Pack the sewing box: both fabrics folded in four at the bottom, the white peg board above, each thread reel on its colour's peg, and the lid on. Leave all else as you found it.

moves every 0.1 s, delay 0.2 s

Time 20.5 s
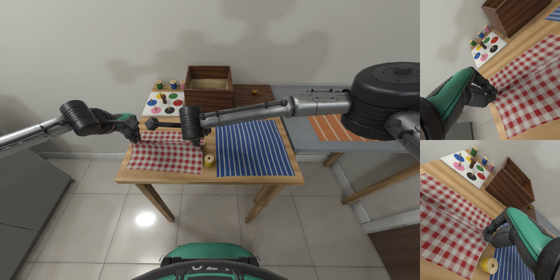C552 R488611338500600500505500600000t514537625i524546624m507550625r491541557l479541552e569541301 L433611341500600500495500400000t515463625i524453625m506452626r490460560l479461554e378551251 E500545

Rr499502499 Lr500499499l500499499
R499493496 L500493495r500499499l500499499
R499480488 L500480488
R499467480 L499467479r499499499l500499499
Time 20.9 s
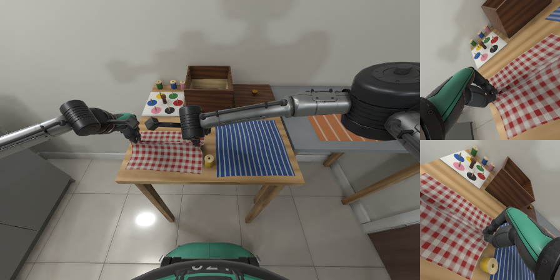C551 R488611338500600500504500600000t514537625i524546624m507550625r490542556l478542551e569541301 L433611341500600500495500400000t515463625i524453625m506452626r490459558l479460552e378551251 E500545

R499458474e504480500 L499458473r499499499
R499461476e502480500 L499461476
R499471485 L500471485r500498499
R499491501498500500500 L500491501498500500500
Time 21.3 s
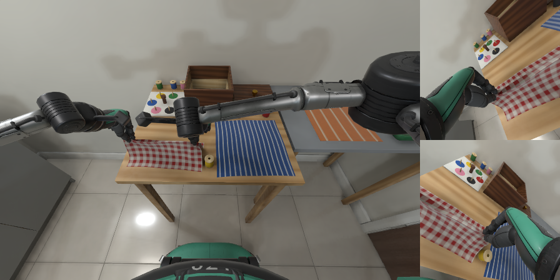C552 R487600331500600500505500600000t514537625i524546624m507550625r490543556l478542551e571536301 L432599333500600501495500400000t515463625i524453625m506452626r490458556l478458551e375544245 E500545

R500511519496500500500 L501511519496500500500
R501524531492500500500 L502524532492500500500
R502526537489500500500 L502526538489500500500e518526541
R503525538488500501500 L502524538488500501500
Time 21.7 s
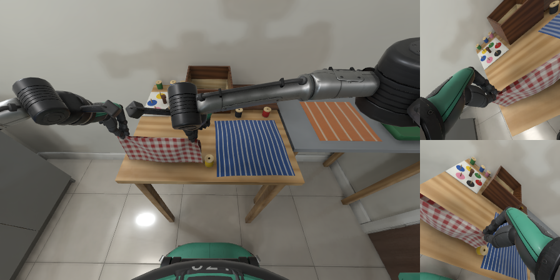C551 R487594330500600498505502600000t514537625i524546624m507550625r490543556l478542551e571533301 L432594333500600498495498400000t515463625i524453625m506452626r490457556l478458551e375543245 E500545

R503524536487500501500 L502524535487500501500
R502525533487500501500 L503526533487500501500
R501525532487500501500 L502526532487500502500
R501526532487501501500 L502525531488500502500
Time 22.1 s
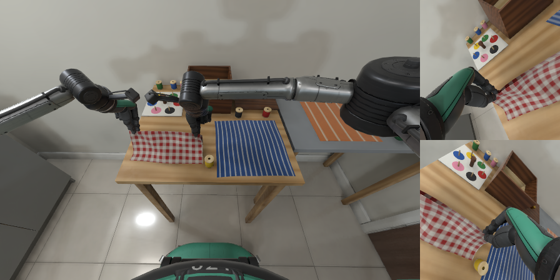C551 R488605344500598481505519598000t514537625i524546624m507550625r490543556l478542551e568540301 L433605347500598481495481402000t515463625i524453625m506452626r490457556l478458551e383553262 E500545

R501525532488501501500 L502524530488500501500
R502522530490500501500 L501522529490500501500
R501517528491500501500 L501518527491500501500
R501511521493500500500 L501511520494500501500
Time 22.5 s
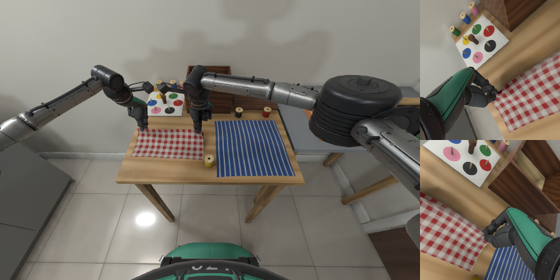C552 R488615356499592462505538592000t514537625i524547624m507550625r490543556l478542551e556547301 L434615359499593462495462408000t515463625i524453625m506452626r490457556l478458551e398559278 E500545

R500506509 L500504510497500501500
R500501502
L499500500
L500500500501500501500
